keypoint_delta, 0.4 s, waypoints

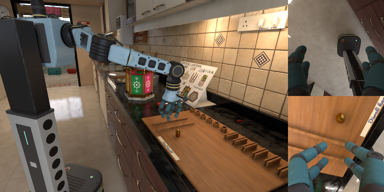R 125 328 674, -3 100 3, -77 0 -63, 33, tips 19 -24 131, 19 25 131, -19 25 131, -19 -25 131. L -677 55 1298, 0 100 0, 95 0 -32, 112, tips 19 66 131, 19 -66 131, -19 -66 131, -19 66 131. Base. Camera 415, 0 32 95, 100 -1 0

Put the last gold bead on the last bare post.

R517516463513500494502500493t500500500i500500500m500500500r500500500 L500500500500500500500500500 B500500500
